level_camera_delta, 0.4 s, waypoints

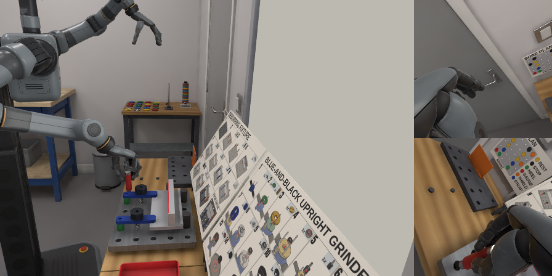R -269 486 951, 12 99 -10, 79 -3 61, 11, tips 17 34 123, 25 59 124, 6 64 125, -14 43 56. L -280 28 1434, 0 100 0, -91 0 -42, 96, tips 17 13 122, 29 -106 123, 6 -107 125, -18 -107 121. Base. Camera 1412, 1 32 95, 100 -4 0

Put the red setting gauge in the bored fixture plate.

R498508501501500501489t501519493i499493498m500487495r500499500 L500500500500500500500 B500500500
